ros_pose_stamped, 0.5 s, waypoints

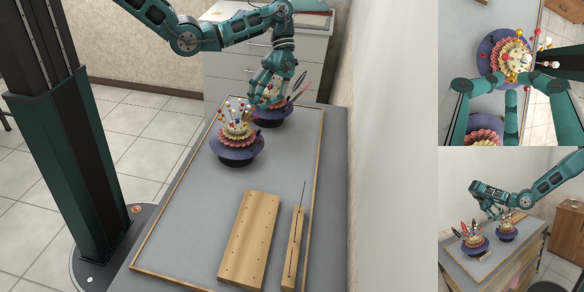R 500 122 190, -36 -43 -83, -92 32 24, 21, tips 0 -19 153, 16 10 152, -16 9 153. Base. Camera 638 -674 675, -24 74 -63, 95 30 -1
pose: {position: {x: 0.5002, y: 0.1224, z: 0.1903}, orientation: {x: 0.579, y: -0.761, z: 0.063, w: 0.285}}
gripper: {position: 0.0211}
thumb: {thumb_x: 0.0000, thumb_y: -0.0189, thumb_z: 0.1526}
index: {index_x: 0.0165, index_y: 0.0095, index_z: 0.1525}
middle: {middle_x: -0.0161, middle_y: 0.0093, middle_z: 0.1526}
base: {forward: 0.0000, left: 0.0000, turn_left: 0.000}

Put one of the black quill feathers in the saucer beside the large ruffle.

pose: {position: {x: 0.5860, y: 0.0146, z: 0.1670}, orientation: {x: 0.395, y: -0.909, z: 0.039, w: 0.126}}
gripper: {position: 0.0323}
thumb: {thumb_x: 0.0000, thumb_y: -0.0239, thumb_z: 0.1526}
index: {index_x: 0.0215, index_y: 0.0125, index_z: 0.1525}
middle: {middle_x: -0.0211, middle_y: 0.0123, middle_z: 0.1526}
base: {forward: -0.0001, left: 0.0000, turn_left: 0.000}
